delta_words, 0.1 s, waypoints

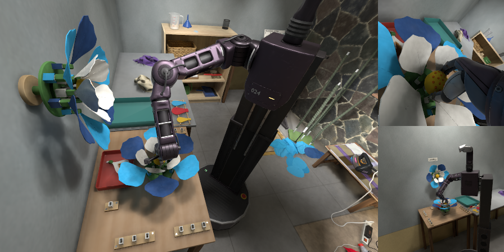R -70 662 453, 0 100 0, -34 0 94, 47, tips 12 9 104, 20 69 105, 6 68 105, -8 37 47, -19 35 43. Base. Camera 809, 7 70 71, 100 -10 0

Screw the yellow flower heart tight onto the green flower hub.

R left 2 down 1 near 1 cw 29 close 15t503513499i498493500m500496500r499500501l501500500 B499500500
